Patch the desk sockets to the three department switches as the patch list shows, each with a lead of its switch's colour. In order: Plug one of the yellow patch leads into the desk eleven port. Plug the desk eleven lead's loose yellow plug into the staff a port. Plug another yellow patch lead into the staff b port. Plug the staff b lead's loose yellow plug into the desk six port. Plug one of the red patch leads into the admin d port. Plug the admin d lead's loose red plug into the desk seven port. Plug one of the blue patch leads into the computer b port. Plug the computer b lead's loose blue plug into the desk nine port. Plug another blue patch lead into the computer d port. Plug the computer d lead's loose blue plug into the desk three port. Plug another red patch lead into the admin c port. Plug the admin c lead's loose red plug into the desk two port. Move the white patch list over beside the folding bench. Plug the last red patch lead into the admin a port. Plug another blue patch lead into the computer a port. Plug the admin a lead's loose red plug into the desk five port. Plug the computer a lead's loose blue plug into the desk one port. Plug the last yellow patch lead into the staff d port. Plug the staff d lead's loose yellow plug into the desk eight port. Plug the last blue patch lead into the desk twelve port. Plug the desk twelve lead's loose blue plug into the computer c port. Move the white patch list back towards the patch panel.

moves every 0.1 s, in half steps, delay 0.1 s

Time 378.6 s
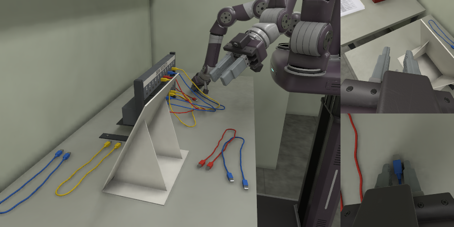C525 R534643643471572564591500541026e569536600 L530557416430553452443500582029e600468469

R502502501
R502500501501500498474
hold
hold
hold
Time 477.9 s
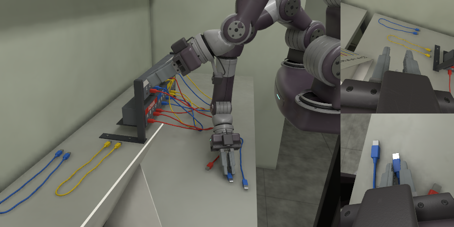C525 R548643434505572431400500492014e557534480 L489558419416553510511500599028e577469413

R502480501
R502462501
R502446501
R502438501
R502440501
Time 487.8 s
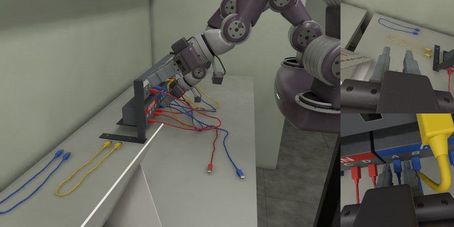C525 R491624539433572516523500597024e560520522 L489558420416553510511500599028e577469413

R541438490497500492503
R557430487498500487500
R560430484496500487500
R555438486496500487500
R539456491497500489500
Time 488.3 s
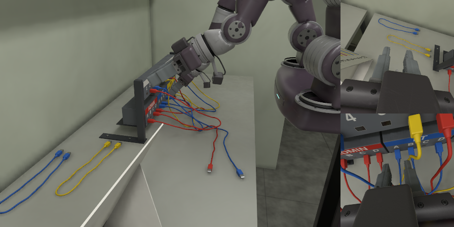C525 R502608536438577515523500597027e570502519 L489558420416553510511500599028e577469413

R523472494497500492500
R513486498
hold
hold
hold
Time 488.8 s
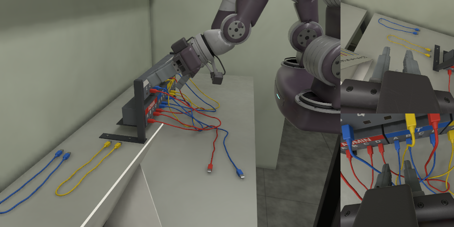C525 R508601535443581514523500597027e575495518 L489558420416553510511500599028e577469413

R505498487502494501500
R510498472501486503500
R519496447499476502500
R527498422499466502500
R532498404500456504500
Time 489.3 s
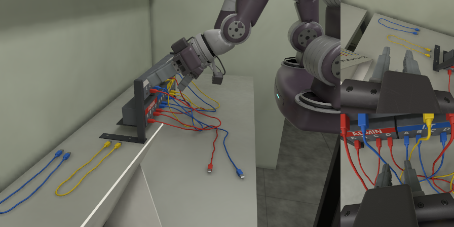C525 R511601527441580506510500599027e576494516 L489558420416553510511500599028e577469413

R537498395497452505500
R541498391497450505500
R541500391498448504500
R541502391496448503500
R541502391495448504500
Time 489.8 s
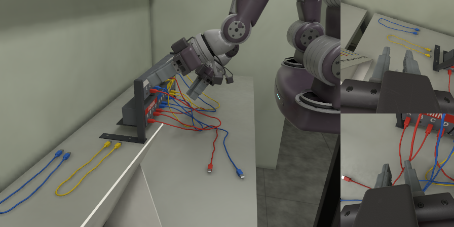C525 R521601499441578479466500594027e578491510 L489558420416553509511500599028e577469413

R542512393495446504500
R541524400495446504500
R538540409495446504500
R535554419495446504500
R532572433495446502500
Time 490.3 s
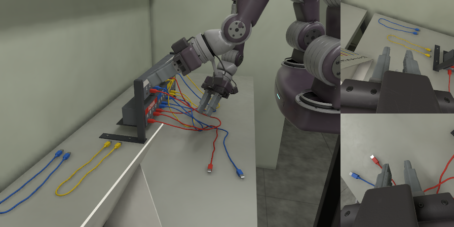C525 R531608472455575451426500567027e574496502 L489558420416553509511500599028e577469413

R530584443495448502500
R527584453495452502500
R525574461496458503500
R518554473496470503500
R513534484497482501500
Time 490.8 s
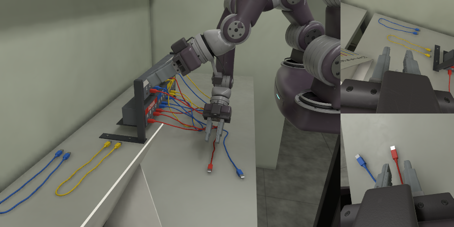C525 R537629458479573434405500530027e560517499 L489558420416553510511500599028e577469413

R507516495
R503504499500498500500
hold
hold
R500502496
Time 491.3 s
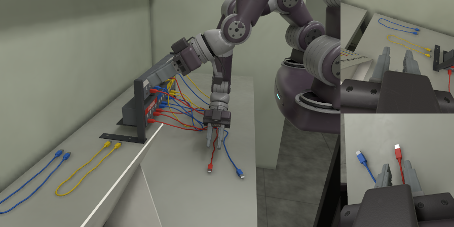C525 R538632457483572433403501525027e557522498 L489558420416553510511500599028e577469413

R498506490
R497512480500498500500
R494518472
R490524468499498502500
R490526468
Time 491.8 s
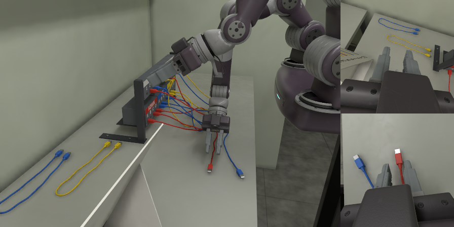C525 R536636452484572432403501524027e556525495 L489558420416553510511500599028e577469413

R494526477502498501500
R498526487
R500524496
R501518498
R503512499
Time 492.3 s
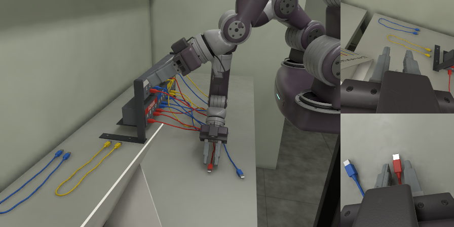C525 R535643447484572433403500523027e555533490 L489558420416553510511500599028e577469413

R503508499
hold
hold
hold
R503504499
R503500499501500498473
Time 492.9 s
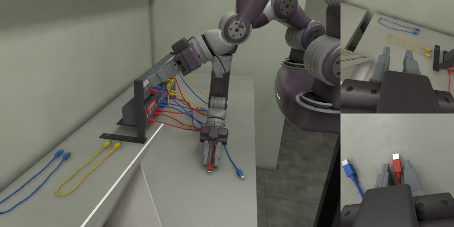C525 R535643447484572432403500523027e555534490 L489558420416553510511500599028e577469413

hold
R503500499500500500500
hold
R503498499
R503492499
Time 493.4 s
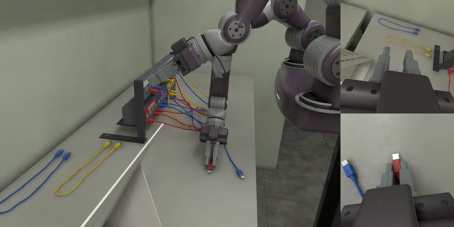C525 R535643447484572433403500523014e555534490 L489558420416553510511500599028e577469413

R502480501
R502460501
R502446501
R503440499
R503440499
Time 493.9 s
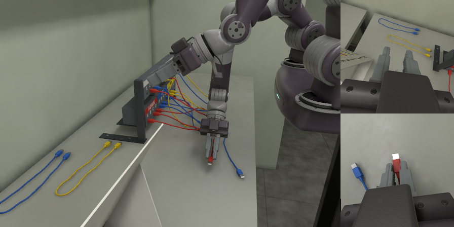C525 R535636447484572433403500523014e556526490 L489558420416553510511500599028e577469413

R502456501
R502472501
R502486501
hold
hold
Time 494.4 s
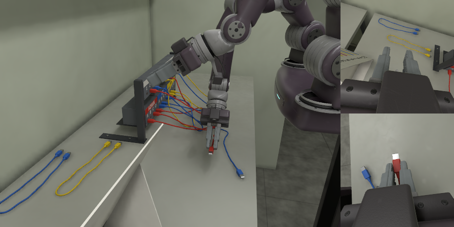C525 R535626447484572433403500523014e559517490 L489558420416553510511500599028e577469413

R508494511500506500500
R517490524500512500500
R531482543500522500500
R543474565500532500500
R546468580500540500500
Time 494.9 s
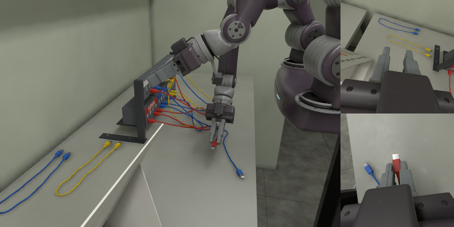C525 R539623454476572435406500535014e562514493 L489558420416553510512500599028e577469413

R544464588500544500500
R535460597500548500500
R523458602502550501500
R513458604502554501500
R505456607500554500500
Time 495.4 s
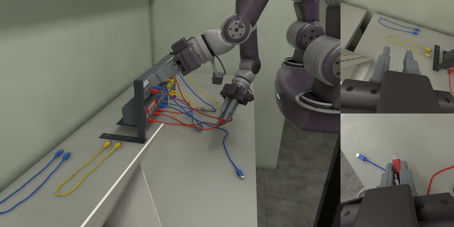C525 R548613479451572451430500571014e573504507 L489558420416553510512500599028e577469413

R495454608500554500500
R487452608502556501500
R477450605502556501500
R465448601500556500500
R454446598500556500500
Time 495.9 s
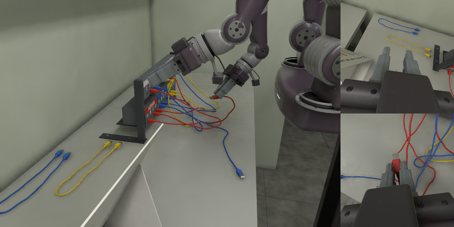C525 R545600508433572481473500596014e586491518 L489558420416553510512500599028e577469413

R445448589502554501500e519460485 Le502500501
R435458572502546501500
R426470556502536501500
R422482541502526501500
R422490529500520500500
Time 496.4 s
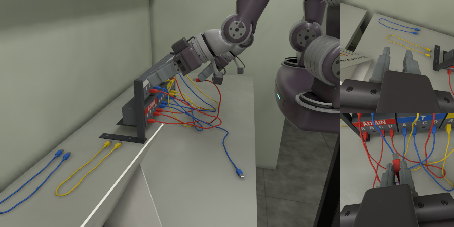C525 R528590527431571510514500599014e590483516 L489558420416553510511500599028e577469413

R424498524500514500500
R430506522502510501500
R436514519
R442520517500502500500
R447522515
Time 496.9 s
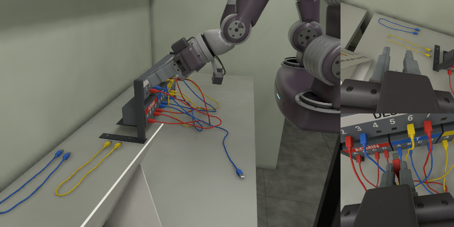C525 R509592533432572517523499597014e579488516 L489558420416553510511500599028e577469413

R454522514
R468516510
R481508506
R492500503
hold
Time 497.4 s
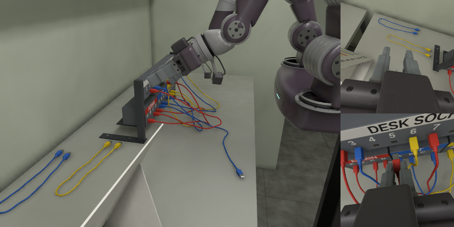C525 R500597536433572517523500597014e572494518 L489558420416553510511500599028e577469413

R500498500
hold
hold
R497498501
R493498501
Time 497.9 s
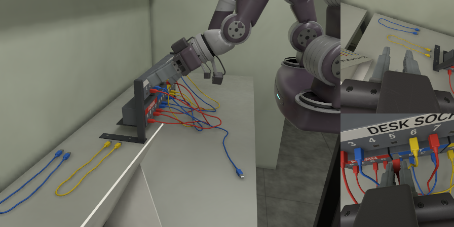C525 R500597536432572517523500597014e571494518 L489558420416553510511500599028e577469413

R487498504
R481498506
R479500505
R482500504
R485498503
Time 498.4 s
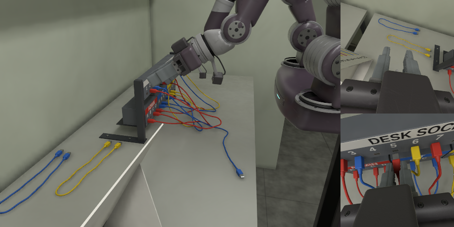C525 R495597537433572517523500597014e569496519 L489558420416553510511500599028e577469413

R487498504
R490496502
R493498501
hold
hold
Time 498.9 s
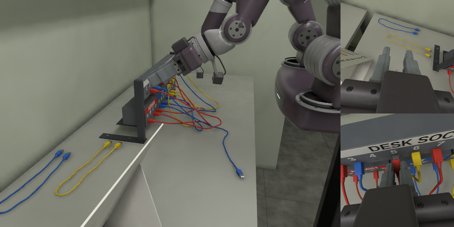C525 R492597538433572517524499597014e568497519 L490558420416553510511500599028e577469413

hold
R492498503
R485500503
R482500504
R477500506
R475498505
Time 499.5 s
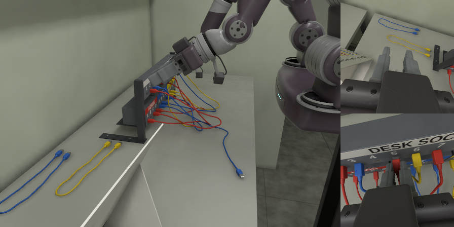C525 R492597538433573517524499597014e567498519 L490558420416553510511500599028e577469413

R475496505
hold
R480498503
R481500506
hold
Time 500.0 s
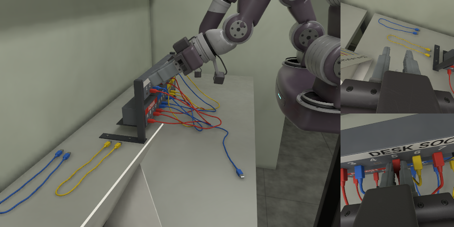C525 R491597539434573517524499597014e566498519 L490558420416553510511500599028e577469413

hold
hold
R479498505
R477496506
R477494506
R476494508
